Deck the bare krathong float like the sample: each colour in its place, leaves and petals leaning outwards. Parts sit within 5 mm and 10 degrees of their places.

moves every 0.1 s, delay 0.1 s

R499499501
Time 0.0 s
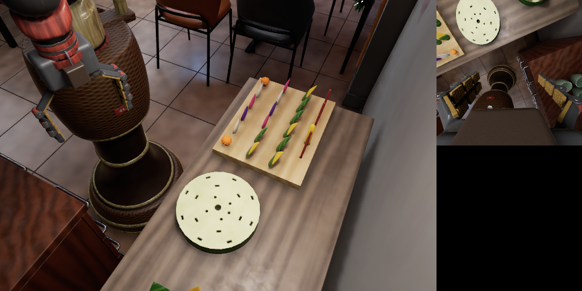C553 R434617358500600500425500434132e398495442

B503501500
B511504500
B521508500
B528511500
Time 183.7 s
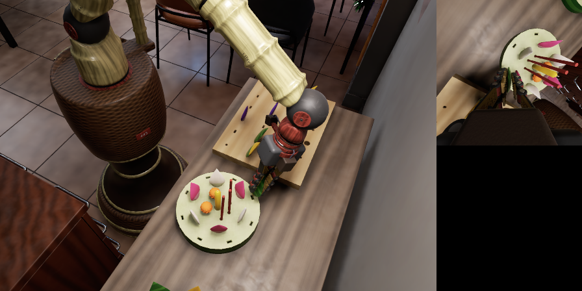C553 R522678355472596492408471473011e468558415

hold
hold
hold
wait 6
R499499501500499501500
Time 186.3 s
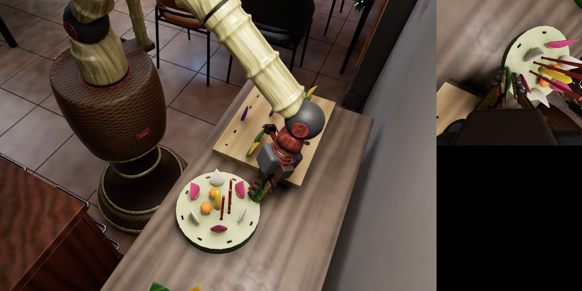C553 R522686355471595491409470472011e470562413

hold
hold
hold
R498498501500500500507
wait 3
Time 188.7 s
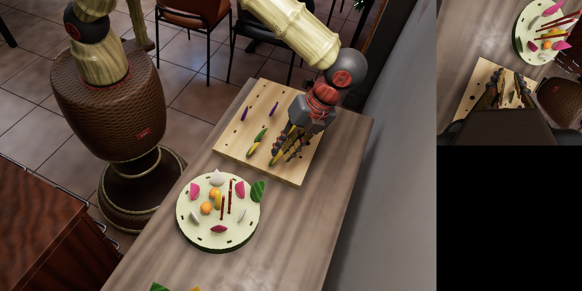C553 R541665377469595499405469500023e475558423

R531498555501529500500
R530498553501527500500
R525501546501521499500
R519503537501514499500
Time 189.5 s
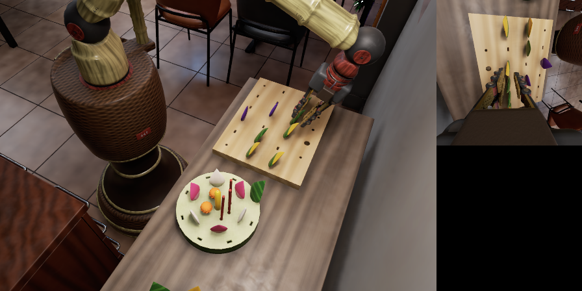C553 R558668408472595514416469544023e484563433

R498501500
R498499500
hold
hold
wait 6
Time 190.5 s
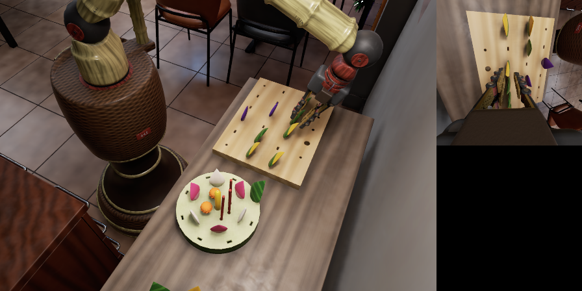C553 R558669408472595515416469544023e485564433

R497503501
R496509502499501500500
R493519503
R492525504
R490529505
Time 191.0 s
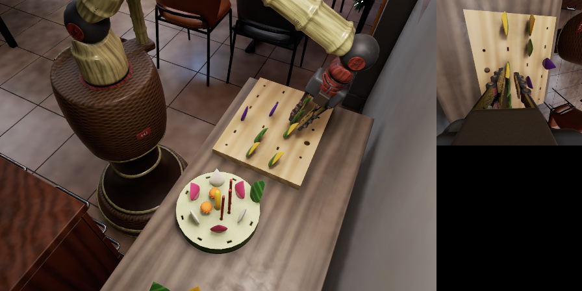C553 R557673408472595514416469545023e485565433

R491528505
R492522504
R493516503
R495509502
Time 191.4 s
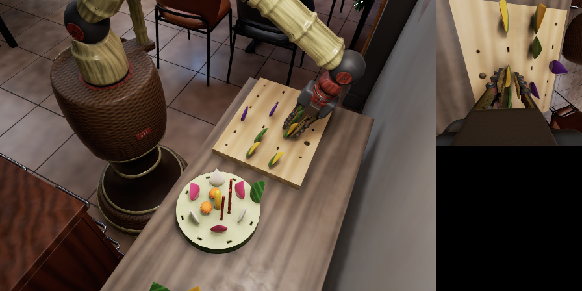C553 R554685410472595514416469545023e486567433

R497503501499500499488
R498500500
hold
hold
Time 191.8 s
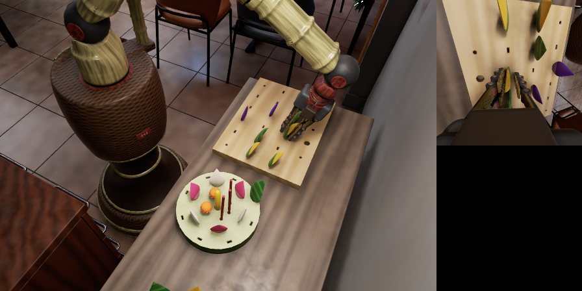C553 R553688410473595514416469545023e486568433

hold
hold
hold
hold
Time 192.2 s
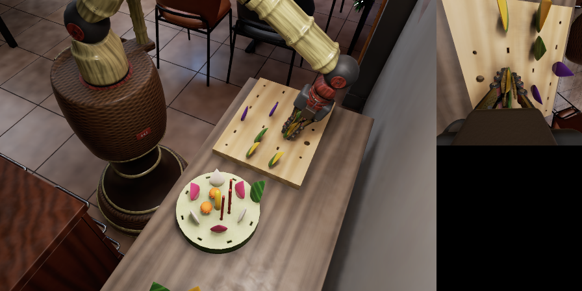C553 R553688410473595513416470545011e486568433

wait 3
R499494500
R499490500
R499487500
R498485500
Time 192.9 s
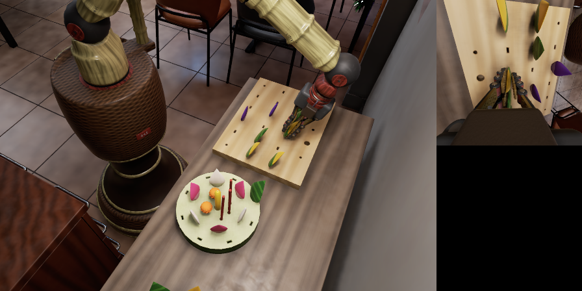C553 R553686410473595513416470545011e486567433

R500479499
R503471498
R507461495500499500500
R507455492500497500500
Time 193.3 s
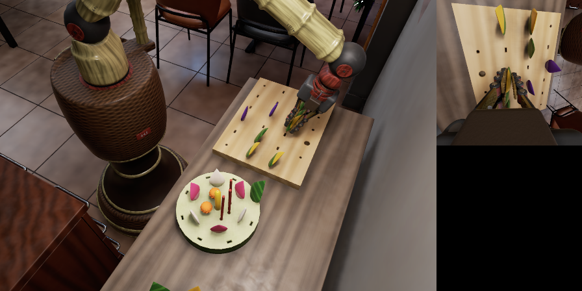C553 R554677410473595513416470545011e484564434

R499456485500492500500
R486463479501485500500
R470474472500475500500
R459483467500466500500
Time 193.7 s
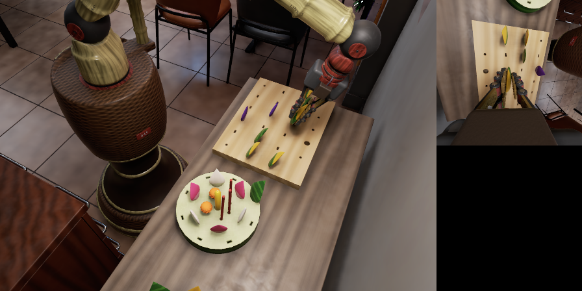C553 R553662403471595510410470532011e481559433

R454492467500460500500
R456496469500458500500
R458499470499458500500
R458500471499458500500
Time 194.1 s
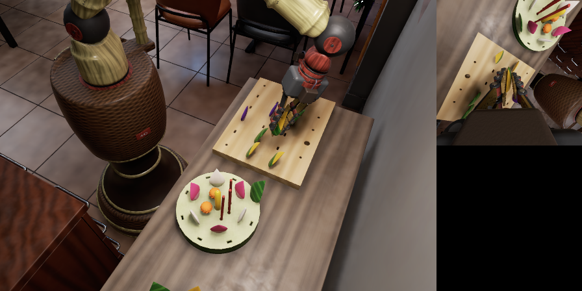C553 R536659390471596494406471481011e470548434

R457504470500458500500
R457508470500458500500
R457518470499461501500
R461526473499466500500
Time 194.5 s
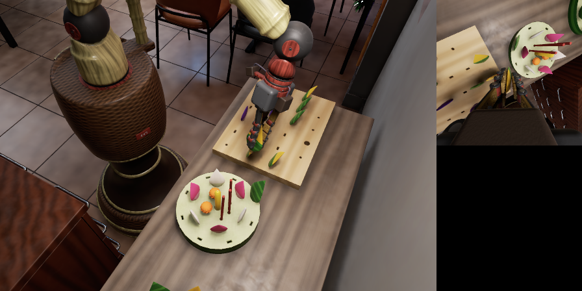C553 R519662378479596480431471433011e457539435

R471533480500476500500
R482533487500485500500
R491528494
R496519499
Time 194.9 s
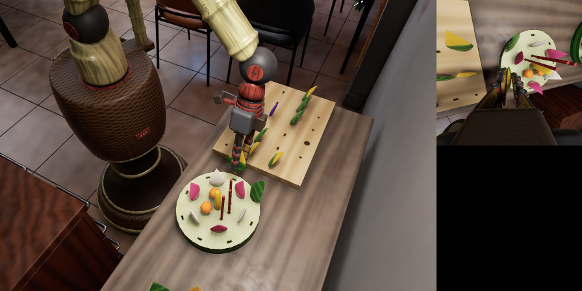C553 R509674371486596475455471416011e451538432

R498510501499500500500
R498505501
hold
hold
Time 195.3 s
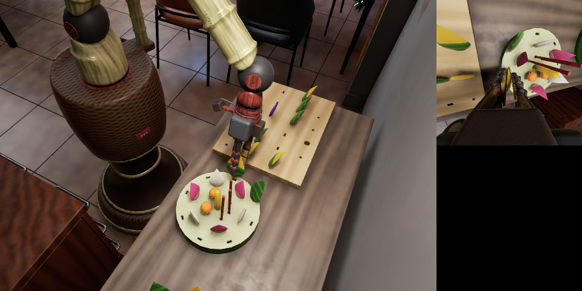C553 R509679371486596474455470416011e453541431

hold
hold
R499498500
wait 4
R499500500
R500503500
R500505500
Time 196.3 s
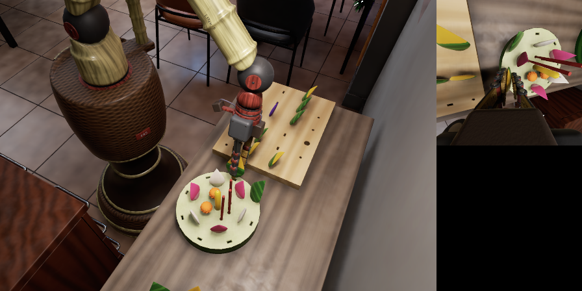C553 R509679371486596474455470416011e453541431

R500505500501499499500
R499504500
R498504500500500500500
R498505501
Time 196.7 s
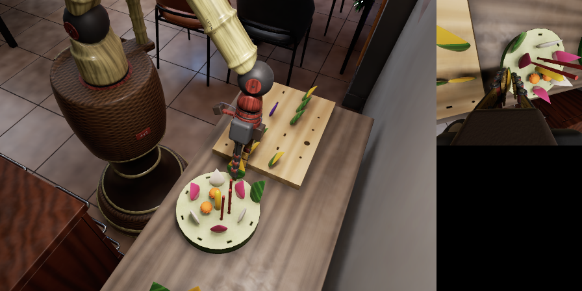C553 R509682370487596475456471415011e454542430

R499505501
R499504500
R499504500
R498503500
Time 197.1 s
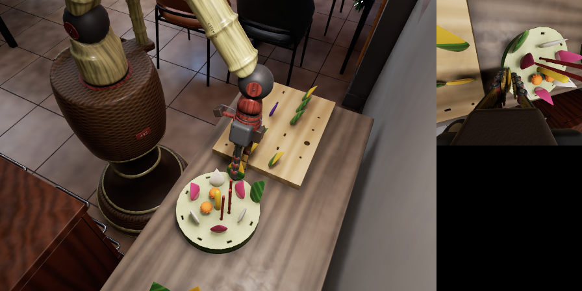C553 R509684371486596474455471415011e456544429

hold
hold
hold
hold
hold
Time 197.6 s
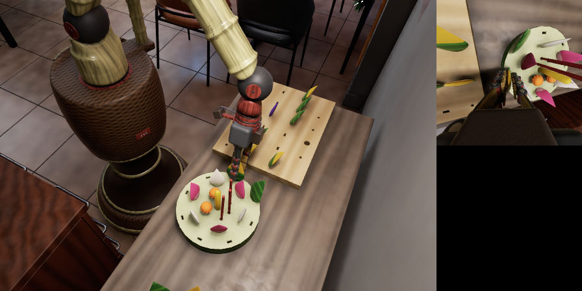C553 R509686371486596474455471415011e456544429

hold
hold
R499498500500500500507
hold
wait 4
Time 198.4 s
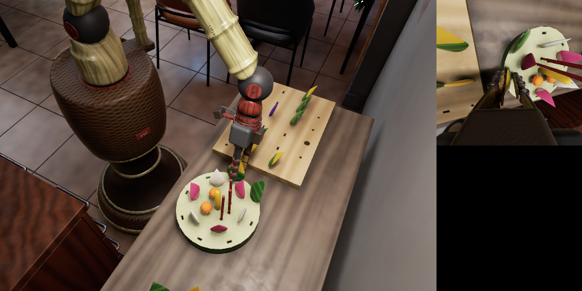C553 R509686371486596474455471415018e456544429

hold
R499495501
R500490503
R501481505500500499500
R502474507
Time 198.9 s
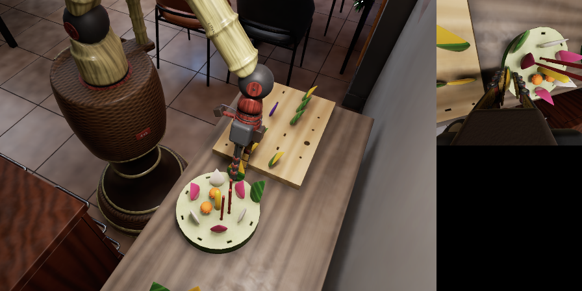C553 R510684371486596474455471415018e455544429

R502469508
R503466509501499500500
R505468510501498500500
R509470513501497500505
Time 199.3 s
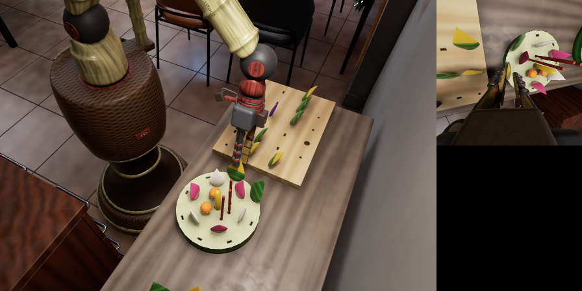C553 R511671374487596474456471415018e451538434

R516480521503493499500
R527487529505488498500
R536494538507482498500
R543497545509476498500
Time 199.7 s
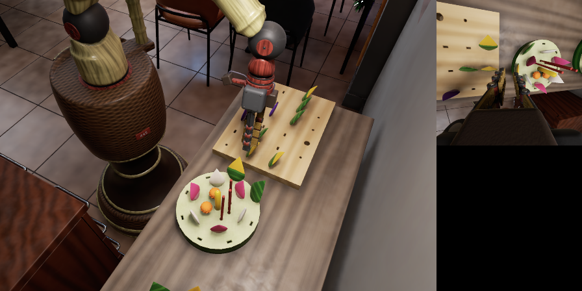C553 R520665384492597477466476409022e449535438

R546498548512470498500
R546498548514467498500
R545499548515465499500
R546499549515464501500
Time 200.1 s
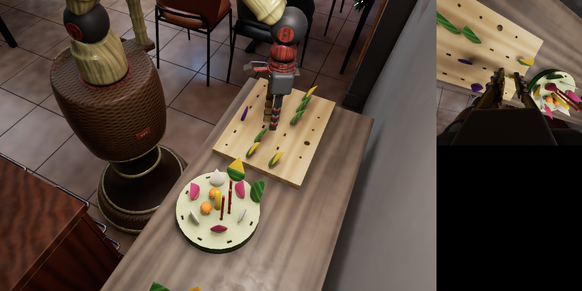C553 R538664403499600491505491401023e455536442

R546499549515463503500
R546498549514463505500
R545498549513464506500
R544498549512465507500
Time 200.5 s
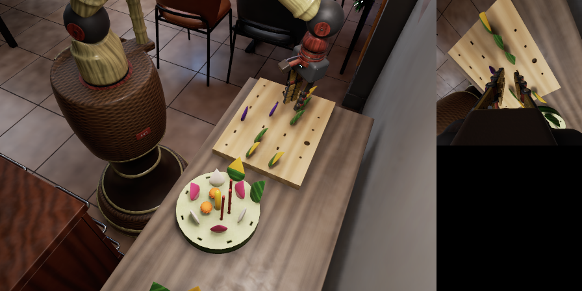C553 R557664422493599509553511416023e469544443

R543499547510469507500
R541499545508473507500
R534501539505480505500
R526504532503486503500
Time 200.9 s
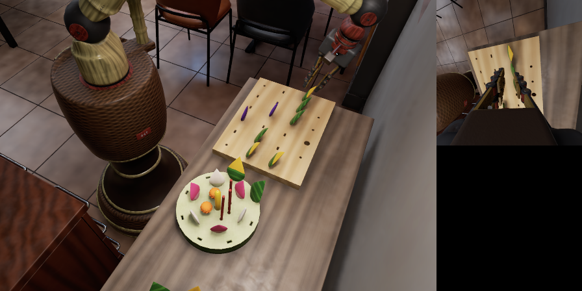C553 R575664440477596515579527446023e488562448

R515507521502492502500
R505509512
R499508504501499500500
R497505502
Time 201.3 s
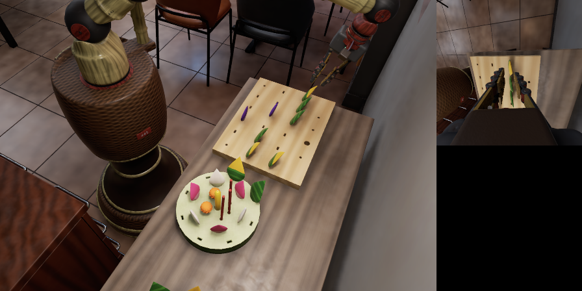C553 R581668448473595514583531454023e497574452

R497502501
hold
hold
hold
hold
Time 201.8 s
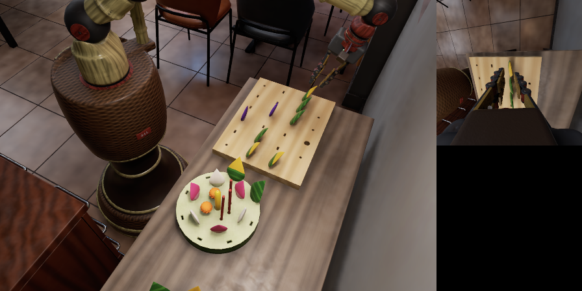C553 R580669449473595515584531455023e497574452

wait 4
R497503501
R496509502500499500500
R493519503
R491525504
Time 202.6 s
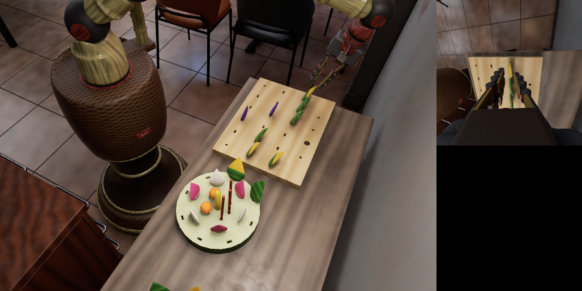C553 R580672449472595515584531455023e497575452

R489530504
R489528505500500500500
R492522504
R493515503
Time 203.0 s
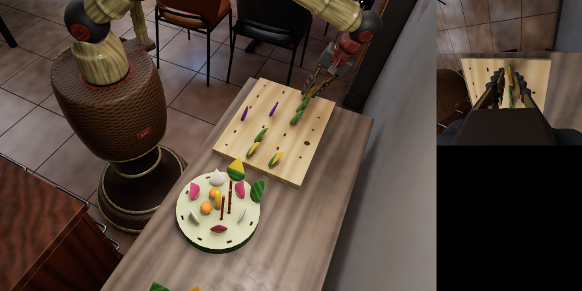C553 R576684451472595515584532456023e498576453

R496508501
R497504501500500500487
hold
hold
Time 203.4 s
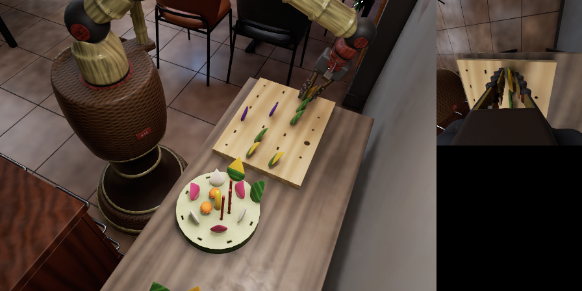C553 R575688451472595515584532456023e498578453

R498498500
hold
hold
hold
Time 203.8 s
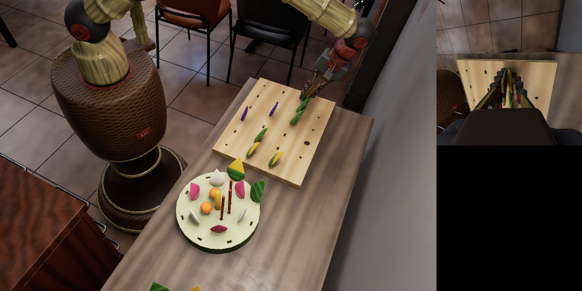C553 R575688451472595515584532456011e498578453

hold
R498497500
R498494500
R498490500
R498487500
R499484500
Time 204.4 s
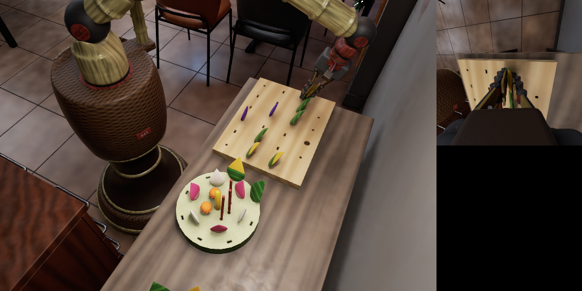C553 R575687451472595515584532456010e498577453

R501479499
R504471498
R508458495
R512447493
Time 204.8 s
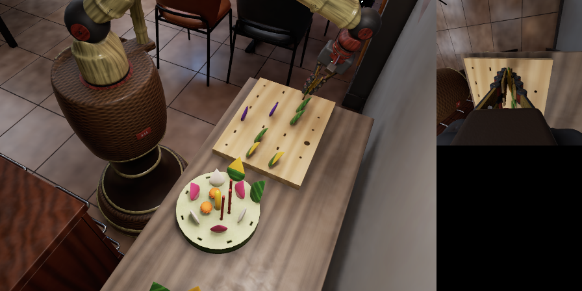C553 R576679451472595515584532456010e497574453

R514440491500501500500
R513439490500503500500
R504444485500507500500
R491453479500511500500
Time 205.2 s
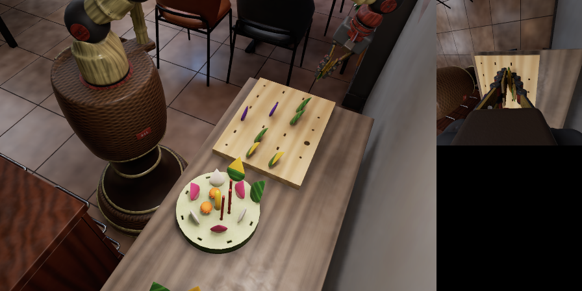C553 R582658448473595515583531454010e497573452

R474465470500517500500
R460475464500523500500
R450486460500531500500
R446492460500536500500
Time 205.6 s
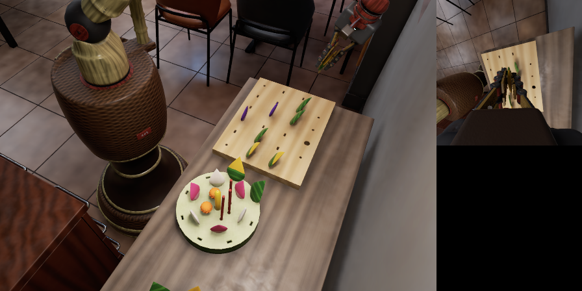C553 R574643437477595520571531437010e488560446

R446497461500539500500
R448499462500541500500
R450499463500542501500
R451498464500542501500
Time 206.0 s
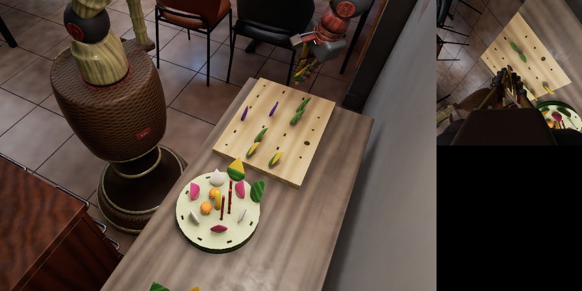C553 R553642421491595530530531410010e466542438

R453498465499542501500
R453498466499542501500
R454498466499541501500
R454498466500541501500
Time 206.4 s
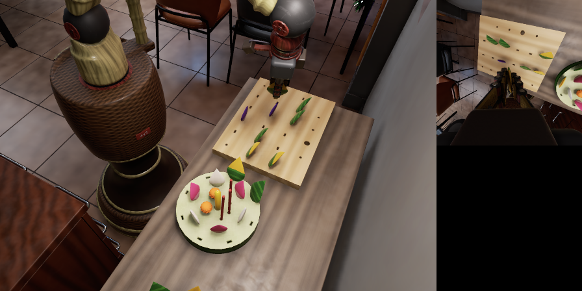C553 R535642406509595530474531409010e447531436

R455498466500542501500
R454499466499542501500
R453499465499542501500
R451502464499541501500
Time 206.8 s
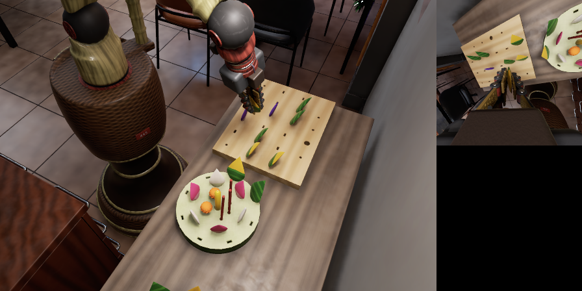C553 R517642393523595520428531438010e430524439

R449505462500542501500
R449510461500541501500
R450515462499539501500
R452522464499536502500
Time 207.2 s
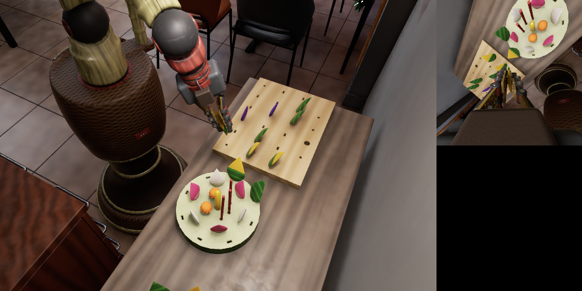C553 R497644378530595505406531489010e419521442

R457528468499531501500
R462534472500526501500
R469540478500520501500
R477544482499514501500
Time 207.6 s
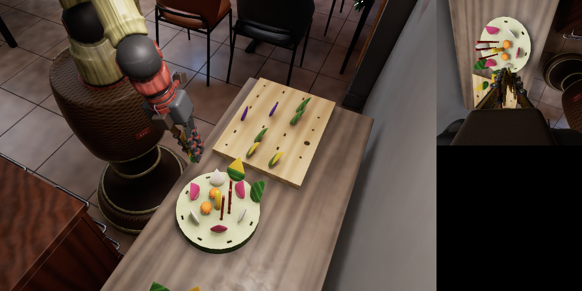C553 R480655365529595491410530530010e416522439

R485544489499509501500
R491539494499505501500
R496529497
R498521499
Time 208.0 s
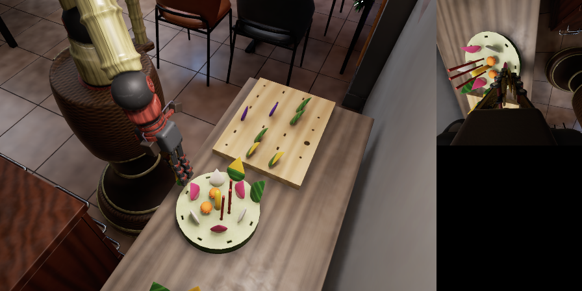C553 R473672359526596487415529544010e420528429

R499511500
R499506502
R500501501
hold
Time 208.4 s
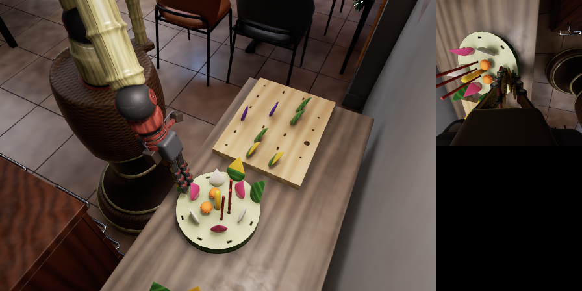C553 R473679359526596486415529544010e422531426

hold
hold
hold
hold
R499499501
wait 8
R499499501500501500500
R498501502
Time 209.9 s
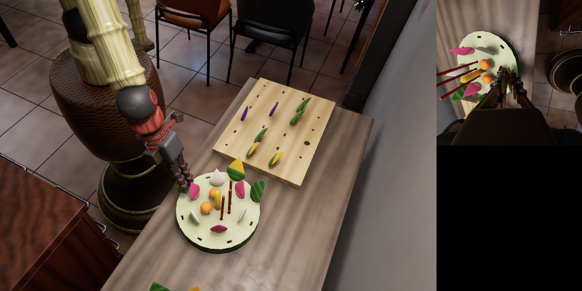C553 R473679359526596486415529544010e422531426

R498503503500501500500
R498505502
R499505501
R499505501
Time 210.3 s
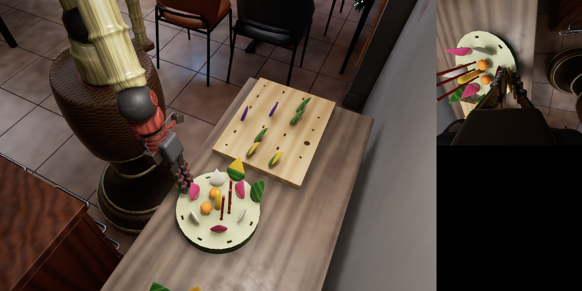C553 R472681360526596486416529545010e422531425

R499504501
R499504500
R499505500
R499505500
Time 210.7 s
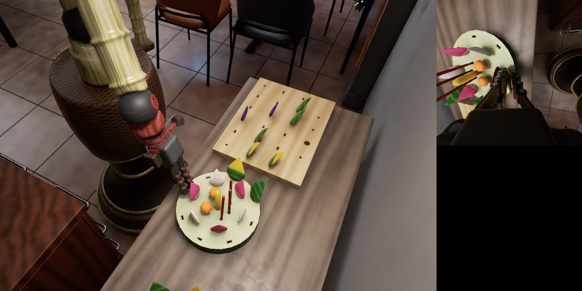C553 R472684360526596486416529545010e423533424

R499504501
R499502501
hold
hold
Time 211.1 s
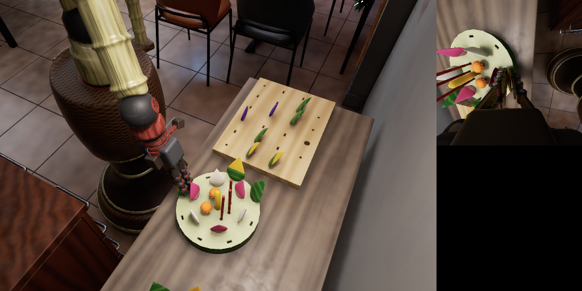C553 R472686360526596486416529545010e424534423

hold
R499498500500500500508
hold
hold
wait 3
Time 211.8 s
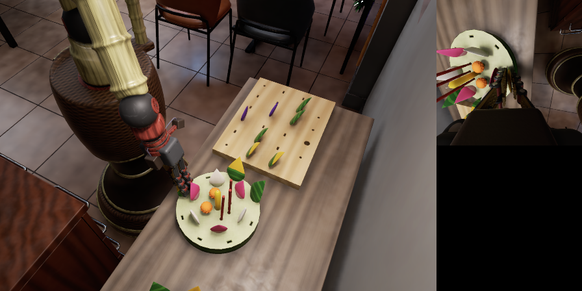C553 R472686360526596486416529545013e424534423

hold
hold
R499497501
R498492502
R496484503
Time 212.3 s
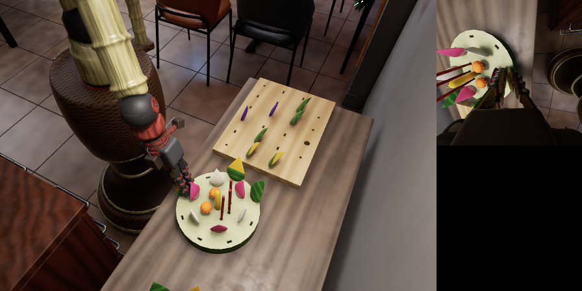C553 R472685360526596486416529545018e424534423

R493475504
R490470505
R489466505
R492467506
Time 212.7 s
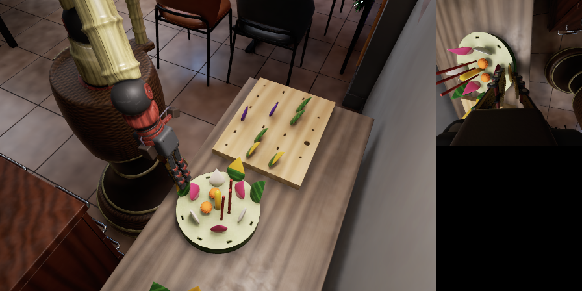C553 R470676361526596486416529545018e420529429

R497470508
R508478513501500502505
R522487519501500503500
R537493526502500504500
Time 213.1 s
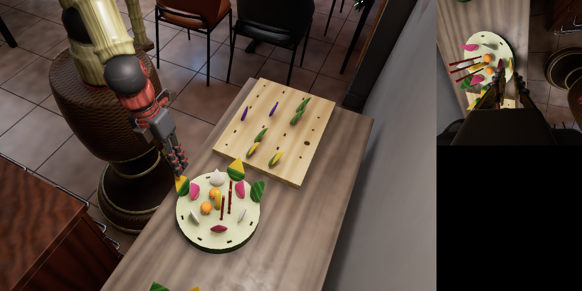C553 R470665365525596486416528545018e415524437

R547498533504500505500
R553498536504500506500
R555498538505500507500
R556498539505500508500
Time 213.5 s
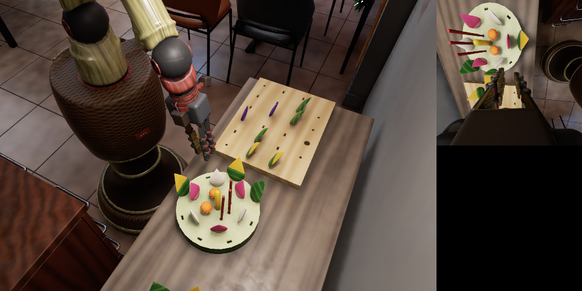C553 R489665378517598490414519546023e423523439

R556498539506500508500
R556499538506499509500
R556498537507499509500
R556498538507500509500
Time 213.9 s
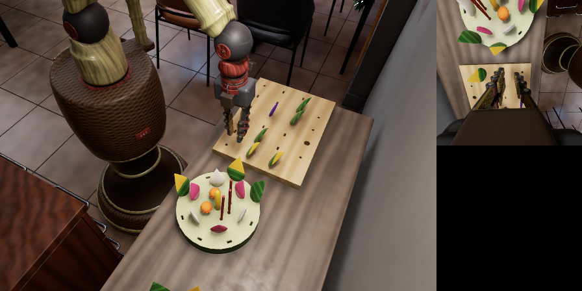C553 R512664393503600497412504547023e439527439

R556498538506500509500
R555498539506500509500
R556498538506500508500
R556498538506500508500
